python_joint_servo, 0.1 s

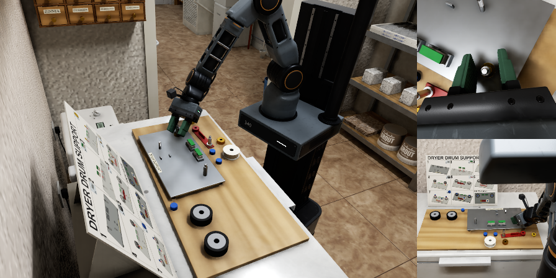R joints 22 21 128 103 28 44, 512 -89 48, 68 23 -70, 32 -95 0, 33. Torso joints 458. Camera 1056 629 657, -57 -58 -58, -74 67 6
arm.servo_j([0.384, 0.372, 2.233, 1.798, 0.494, 0.775])
arm.gripper.move(0.033)
torso.move(0.458)

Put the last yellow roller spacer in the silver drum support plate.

arm.servo_j([0.387, 0.347, 2.231, 1.739, 0.495, 0.831])
